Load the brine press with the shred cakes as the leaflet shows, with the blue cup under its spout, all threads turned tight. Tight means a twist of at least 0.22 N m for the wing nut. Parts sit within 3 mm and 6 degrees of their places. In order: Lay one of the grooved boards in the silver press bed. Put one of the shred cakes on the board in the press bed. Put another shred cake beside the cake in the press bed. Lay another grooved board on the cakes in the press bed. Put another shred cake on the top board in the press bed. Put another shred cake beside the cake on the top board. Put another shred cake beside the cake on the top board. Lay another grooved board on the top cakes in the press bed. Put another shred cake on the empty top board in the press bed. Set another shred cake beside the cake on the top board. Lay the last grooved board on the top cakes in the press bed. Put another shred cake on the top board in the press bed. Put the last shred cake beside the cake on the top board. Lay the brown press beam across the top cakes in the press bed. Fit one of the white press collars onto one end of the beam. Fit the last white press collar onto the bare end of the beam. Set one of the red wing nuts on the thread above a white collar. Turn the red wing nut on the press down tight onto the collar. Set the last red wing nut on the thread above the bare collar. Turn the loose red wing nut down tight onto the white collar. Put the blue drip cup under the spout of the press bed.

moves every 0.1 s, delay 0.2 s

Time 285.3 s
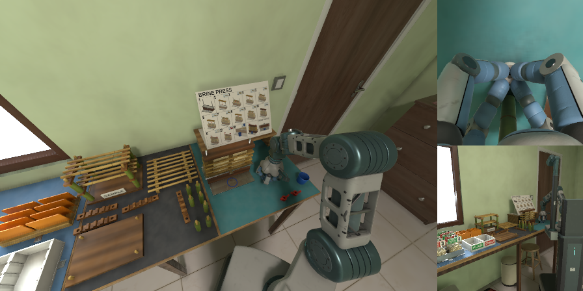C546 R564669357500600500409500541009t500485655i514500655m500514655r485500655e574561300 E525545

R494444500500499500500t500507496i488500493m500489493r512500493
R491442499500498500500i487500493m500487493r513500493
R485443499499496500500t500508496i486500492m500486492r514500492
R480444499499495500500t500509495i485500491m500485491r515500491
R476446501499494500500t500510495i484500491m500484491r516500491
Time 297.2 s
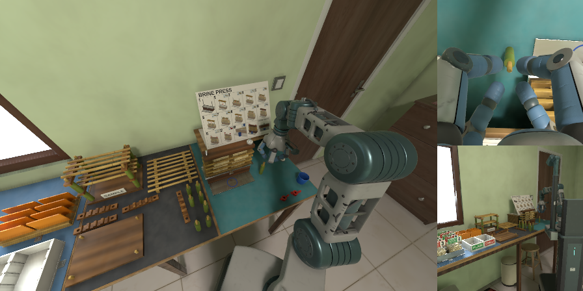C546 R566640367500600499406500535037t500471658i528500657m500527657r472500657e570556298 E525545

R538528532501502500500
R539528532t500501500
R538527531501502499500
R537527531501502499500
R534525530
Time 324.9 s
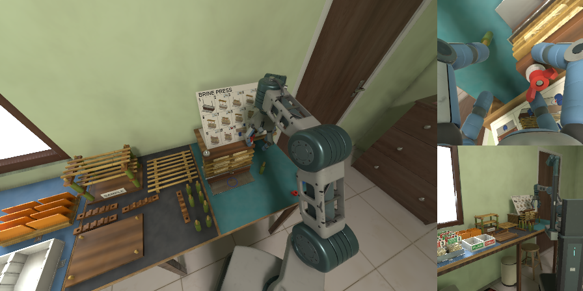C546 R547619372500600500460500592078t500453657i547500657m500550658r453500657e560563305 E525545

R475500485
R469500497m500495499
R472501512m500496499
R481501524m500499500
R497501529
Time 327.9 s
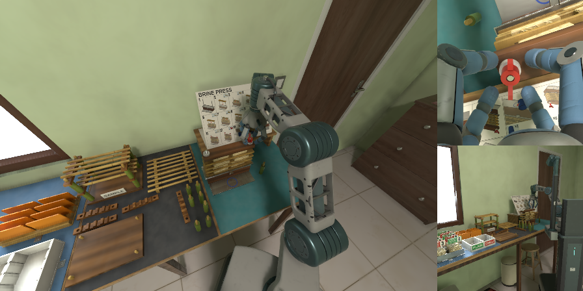C546 R538620380500600500427500568044t500469657i535500657m500533657r466500657e553564312 E525545

Rt500505500i496500500m500495500r504500500
Rt500505500m500495500r504500500
Rt500505500i496500500m500495500r504500500
Rt500505500m500495500r504500500
Rt500505500i497500500m500495500r504500500
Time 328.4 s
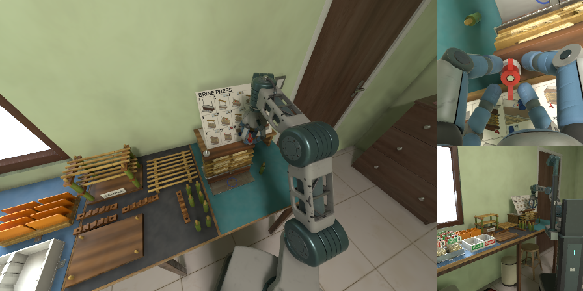C546 R538620380500600500427500568031t500476657i531500657m500526657r471500657e553564312 E525545

Rt500505500i497500500m500495500r504500500
Rt500500499i497500501m500495500r504500500
R500500500500502500500t500499500i497500501m500495500r499500500
R499500500500516500500i496500501m500499500e494502503
R500500500500532500500i495500500m500501500
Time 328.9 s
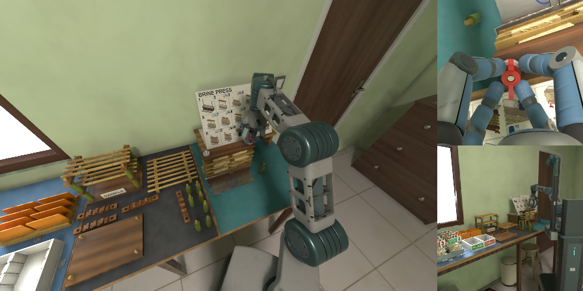C546 R538620380500600500427500569022t500479657i527500658m500520658r476500657e553564312 E525545

R500500500500539500500i494500500
R501500500500540500500i494500499
R501500500500540500500i494500499
R500501500500540500500i495500499
R500501500500540499500t500512495i485500493m500483492r515500494
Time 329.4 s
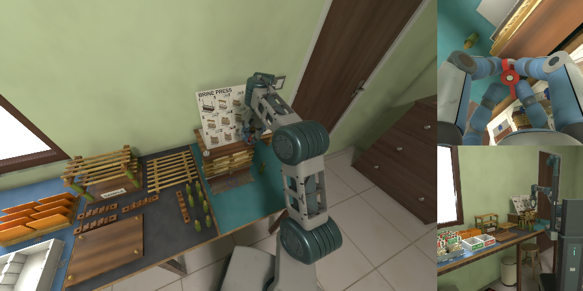C546 R538620380499600500487500599024t500478658i520500658m500521658r474500657e548564315 E525545

R500500500500540499500t500522488i471500482m500468481r530500484
R500500500500540500500t500529481i461500469m500460470r539500473
R500500500500537500500i462500470m500463472r533500477
R500499500500524500500i462500471
Rt500527483m500464473r531500478
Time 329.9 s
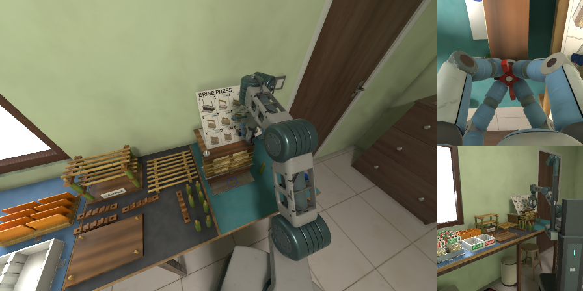C546 R537621380500600500556500583016t500481657i517500656m500516656r482500654e542565317 E525545

R500499500
hold
hold
R500499500500504500500
R500499500500508500500
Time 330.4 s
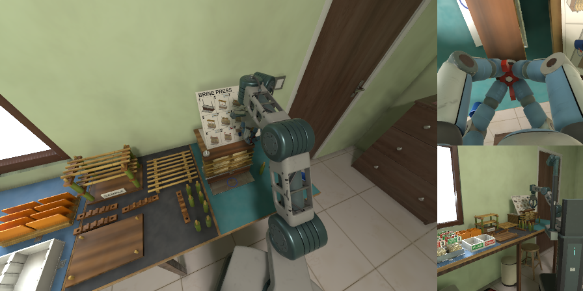C546 R538621380500600500563500578016t500481657i517500656m500516656r482500654e542565317 E525545

R500499500500507500500
hold
hold
Ri463499471m501464473r531499478
R500499500500499500500t500521488i470499480m501472481r525499485
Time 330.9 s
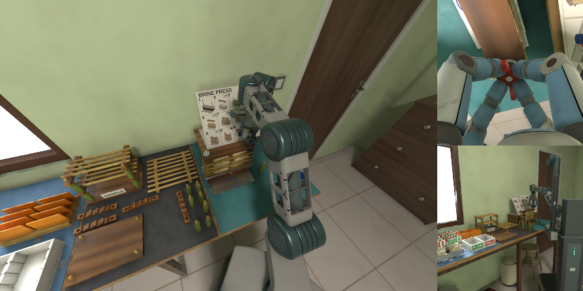C546 R538621380500600500569500573016t500481657i517500656m500516656r482500654e541564317 E525545

R500499500500495500500t500507497i489500495m500490495r509500496
R500499500500492500500t500499500i501500500m500501500r499500500
R500499500500494500500t500497500i503500500m500503500r497500500
Rt500495500i505500500m500505500r496500500
Rt500495500i508500500m500509500r492500501
Rt500495500r492500502
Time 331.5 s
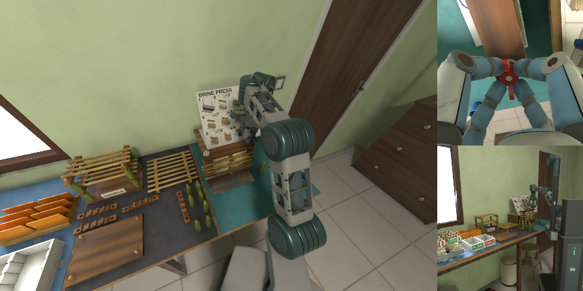C546 R538620380500600500562500578022t500478657i520500657m500519657r479500655e542564316 E525545

Rt500498500m500505501r496500502
Rr500500501
Rr501500501
R500499500t500495500i505500500m500505500r496500500
R500494500
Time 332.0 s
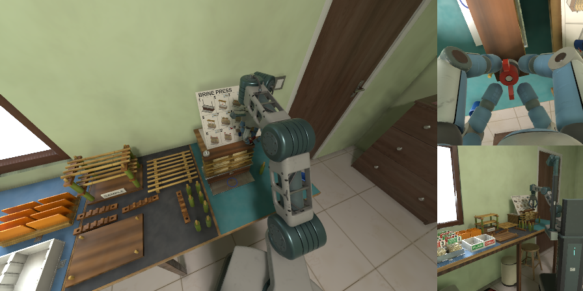C546 R538620380500600500562500578035t500473657i527500657m500527657r473500657e542564316 E525545

R500487501r496500500
R501484500500499500500
R503484497500497500500e507489481
R506483495500494500500e511492485
R508481492500492500500
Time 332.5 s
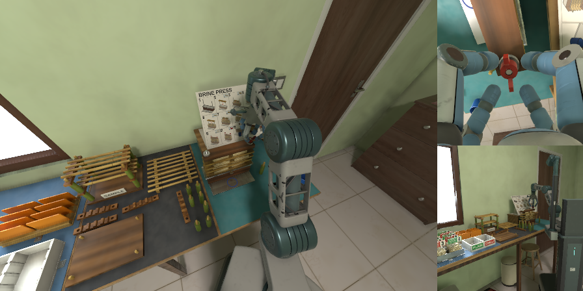C546 R538615380500600500560500580044t500468657i532500657m500532657r469500657e542559310 E525545

R517488489501487500500
R526506484500478500500
R533521477500471500500
R536530474500468500500
R536535473500467500500
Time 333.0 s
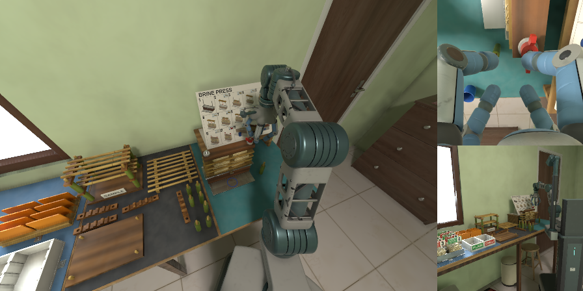C546 R549615373500600500533500595044t500468657i532500657m500532657r469500657e550555300 E525545

R536536474500467500500
R536536474500467500500
R536535473500467500500
R536535473499467500500
R537535474499467500500
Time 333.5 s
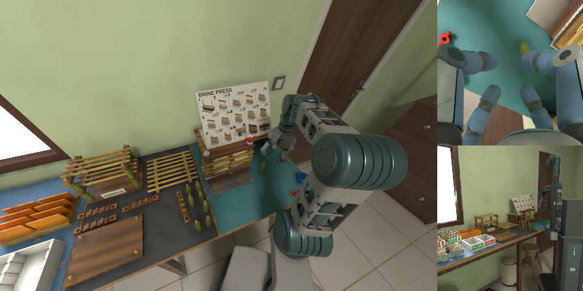C546 R568634359500600501472499596045t500468657i532500657m500532657r469500657e561552288 E525545

R537536474500467500500
R536536474500468500500
R535534474500468499500
R534533475500469499500
R528527479500475500500
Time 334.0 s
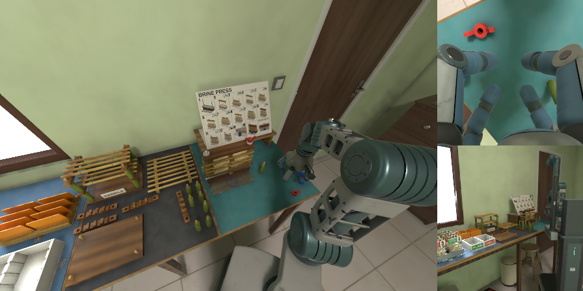C546 R588654345500600500422500563045t500468657i532500657m500532657r469500657e572553284 E525545

R520519486500482500500
R510510492500490500500
R503504497501496499500
hold
hold
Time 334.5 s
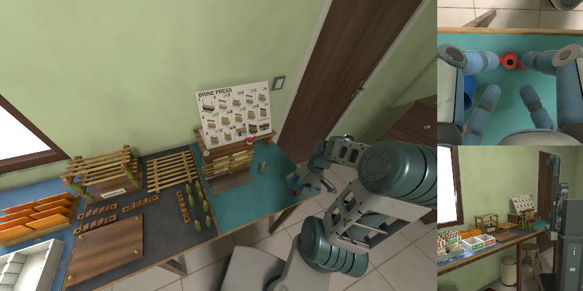C546 R597663338500600501407500537045t500468657i532500657m500532657r469500657e579553284 E525545

hold
R500500500499502500500
R500502500500507500500
R501506500500513500500
R501510500500518500500
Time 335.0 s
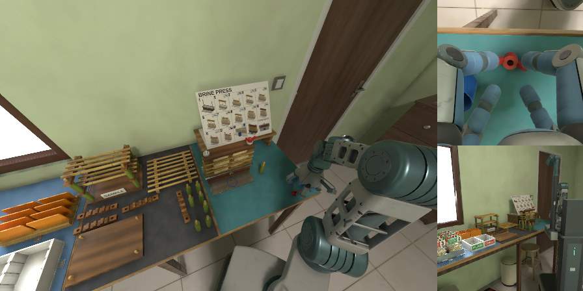C546 R597663338500600500409500542045t500468657i532500657m500532657r469500657e578553284 E525545

R500512500500518500500
R499514500500512500500
R500516500500506500500
R500516500
R500513500
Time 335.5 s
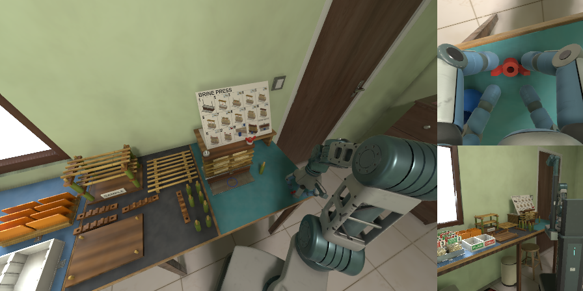C546 R597670338500600500422500563045t500468657i532500657m500532657r469500657e579554290 E525545

R500507500
hold
R500500500
hold
hold
Rt500504500i496500500m500496500r504500500
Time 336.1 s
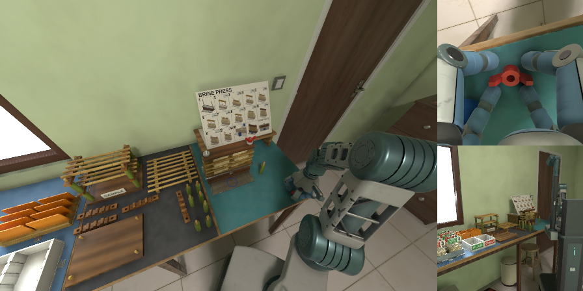C546 R597674338500600500422500563045t500468657i532500657m500532657r469500657e580555292 E525545

hold
Rt500504500i496500500m500496500r504500500
Rt500504500i496500500m500496500r504500500
Rt500504500i496500500m500496500r504500500
Rt500504500i496500500m500496500r504500500
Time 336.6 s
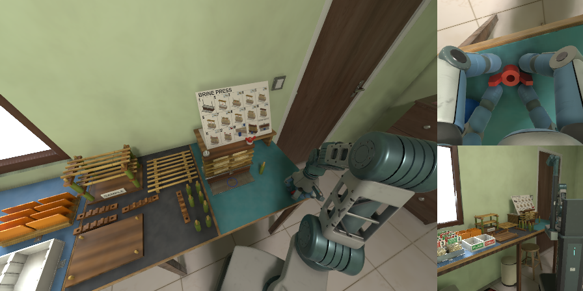C546 R597674338500600500422500563035t500473657i528500657m500527657r473500657e580555292 E525545

Rt500504500i496500500m500496500r504500500
Rt500504500i496500500m500496500r504500500
Rt500504500i496500500m500496500r504500500
Rt500504500i496500500m500496500r504500500
Rt500504500i495500500m500496500r504500500
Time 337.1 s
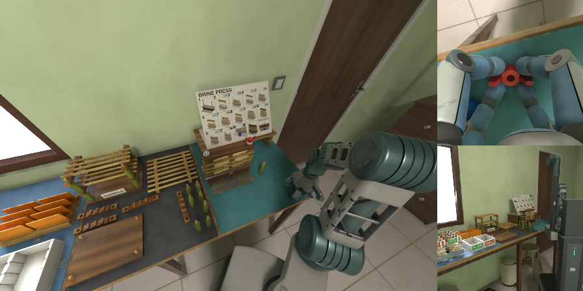C546 R597674338500600500422500563023t500479657i522500657m500522657r479500657e580555292 E525545

Rt500499500i501500500m500501500r504500500
Rt500508496i487500494m500487494r512500494
Rt500517491i474500485m500474485r525500485
R500499500t500520489i469500481m500469481r529500481
R499490500t500515492i474500485m500476486r523500486
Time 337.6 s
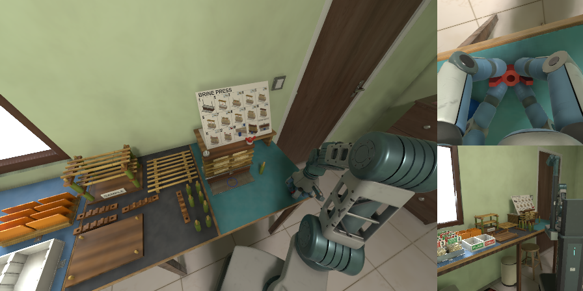C546 R597674338500600500422500563017t500482656i519500657m500519657r483500656e580555292 E525545

R496480500500499500500i475500485r522500487
R483470501500496500500
R468464502500493500500t500516491i473500483m500474484r524500485
R457464502500491500500t500518490i470500481m500471482r527500483
R452466502499490500500t500520488i467500478m500468479r530500480
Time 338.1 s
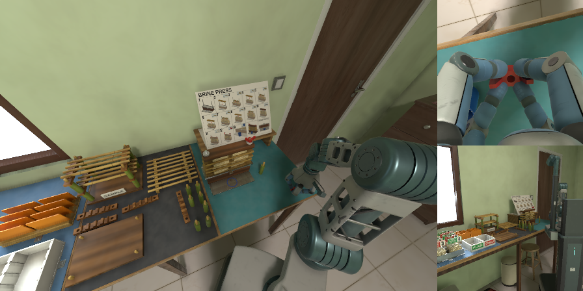C546 R590662339500600501419500558017t500482656i519500657m500518657r483500656e574553283 E525545

R450468503499490501500t500521487i466500476m500467477r531500478
R448469504499489501500
R448469503499489501500
R449469503500489500500
R449469503500489500500
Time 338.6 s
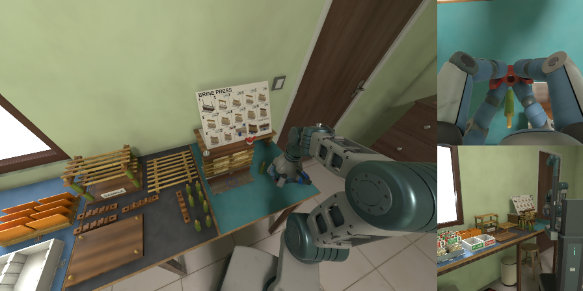C546 R561642340500600500408500540016t500482656i519500657m500518656r483500656e565552273 E525545

R449469503499490501500
R449469503499490501500
R449469503500489501500
R448470503500489500500
R448471505500490500500
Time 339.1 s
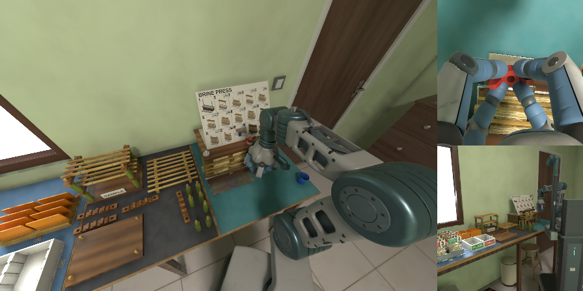C546 R536627341500600500403500523016t500482656i519500657m500518656r483500656e558552273 E525545

R447475509500491500500
R447479514500493501500
R447485520499495501500
R448491526500496500500
R450497529
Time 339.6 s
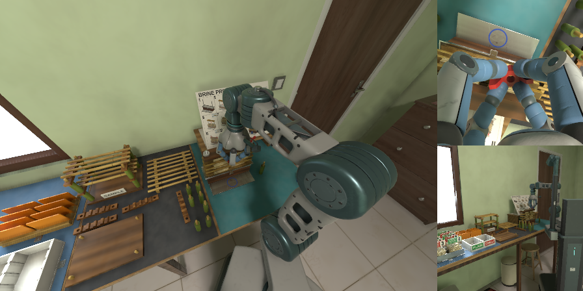C546 R505614348500600500400500508016t500482656i519500657m500518656r483500656e544552285 E525545

R453500528
R465501523
R478501517
R490503508
R498506503
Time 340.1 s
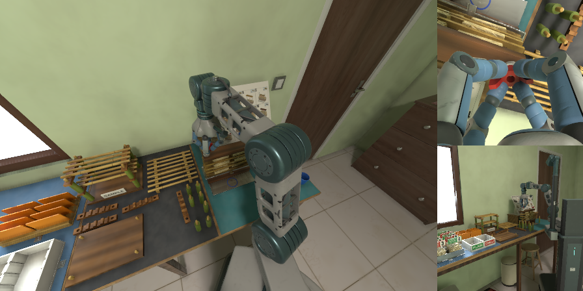C546 R486613359500600500400500506016t500482656i519500657m500518656r483500656e527557300 E525545

Rt500521488m501468478
R501501500m501468478
Rm501468478
Rm501468478
Rm501468478
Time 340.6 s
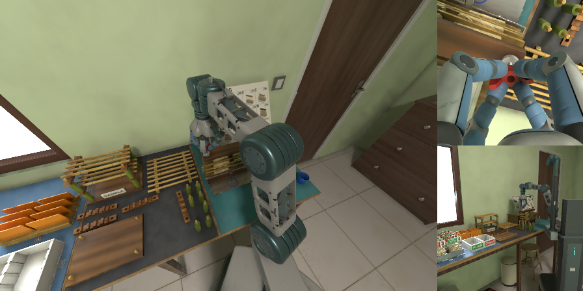C546 R485615359500600500400500506016t500482656i519500657m500518656r483500656e526557300 E525545

R501501501500501500500m501468478e505501504
R500503501500503500500m501468478e504501504
R500504502500506500500m501468478e500501502
R499504501500512500500m502468477e498500500
R499503500500517501500m502468477e499500499
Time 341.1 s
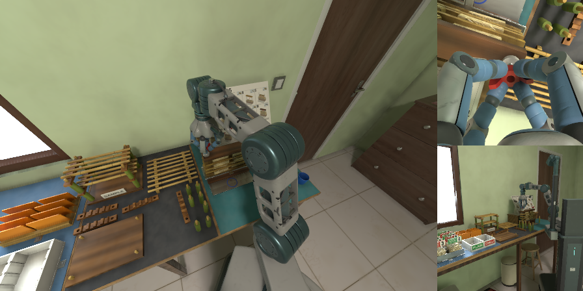C546 R485616360500600500401500511016t500482656i519500657m500518656r483500656e527558301 E525545

R501502500500520501500m502468478
R500502500500520500500m502468478
R500503500499520500500m502468478
R500503500500518500500m502468478
R501501500500511500500t500520488m502468478
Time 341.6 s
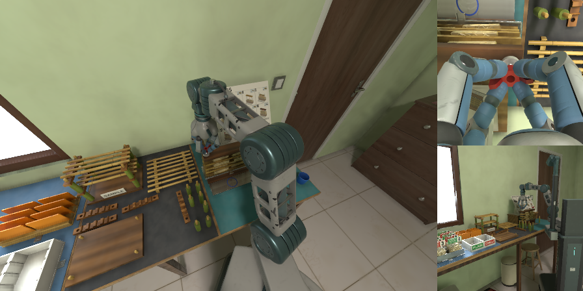C546 R485618360500600500411500545016t500482656i519500657m500518656r483500656e526557301 E525545

R500500500500504500500i466499476m502468478
Ri466499476m502468478r531499478
R500500500i466499476m502468478r531499478
Ri466499476m502468478r531499478
Ri466499476m502468478r531499478
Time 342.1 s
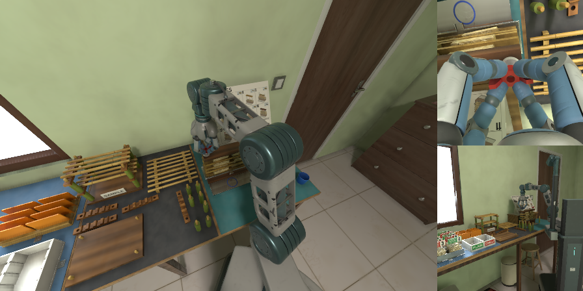C546 R485618360500600500416500554016t500482656i519500657m500518656r483500656e526557300 E525545

R500503500i466499476m502468478r531499478
R500506500500502500500i466499476m502468478r531499478
R500504500500515500500i466499476m502468478r531499478
R500503500500530500500i466499476m502468478r531499478
R500503501500537500500i466499476m502468478r531499478
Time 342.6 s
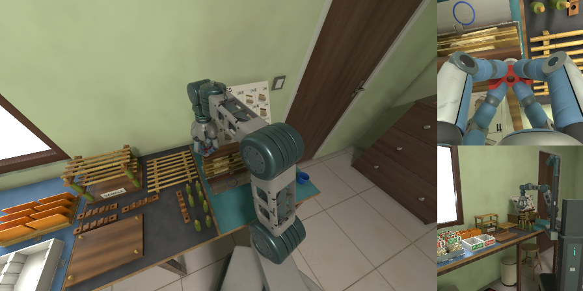C546 R485619360500600500424500565016t500482656i518500656m500518656r483500656e526557300 E525545

R500503501500538500500i466499476m502468478r531499478
R500503501500538500500i466499476m502468478r531499478
R500503501500536500500i466499476m502468478r531499478
R500503501500523500500i466499476m502468478r531499478
Ri466499476m502468478r531499478
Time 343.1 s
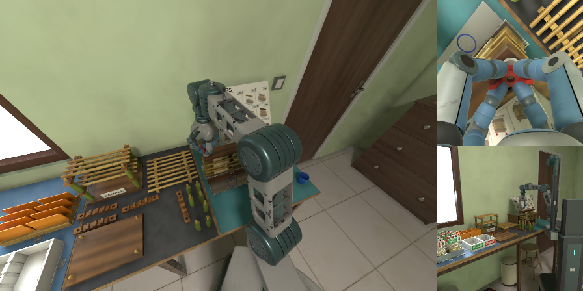C546 R485619360500600501476499597016t500482656i518500656m500518656r483500656e524556299 E525545

Ri466499476m502468478r531499478
Ri466499476m502468478r531499478
Ri466499476m502468478r531499478
Rt500515492i473499484m502475485r524499485
Rt500505498i490500496m501491496r509500496
Rt500499500i501500500m500501500r499500500
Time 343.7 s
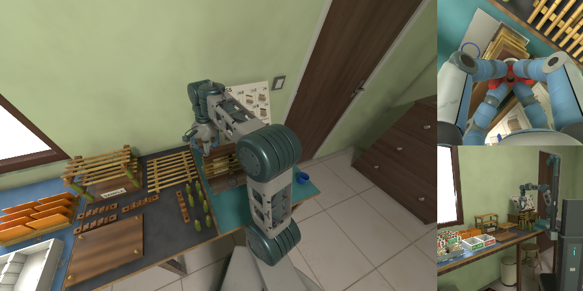C546 R485619360500600501483499599016t500482656i518500656m500518656r483500656e524556299 E525545

Rt500497500i503500500m500503500r497500500
Rt500495500i505500500m500505500r495500500
Rt500482500i518500500m500519500r481500500
Rt500470500i531500499m500527500r471500500
Rt500478501i525500500m500522501r477500501
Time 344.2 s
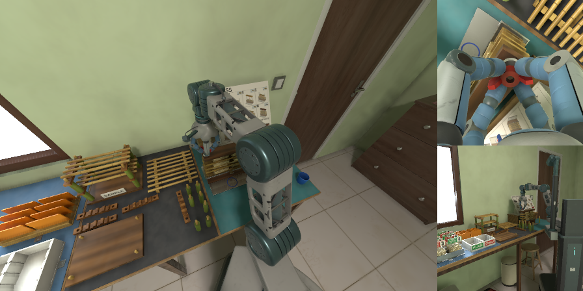C546 R485620360500600500483500599031t500474656i526500657m500525657r476500657e524556298 E525545

Rt500489501i513500500
Ri502500500
Rm500502500
hold
hold
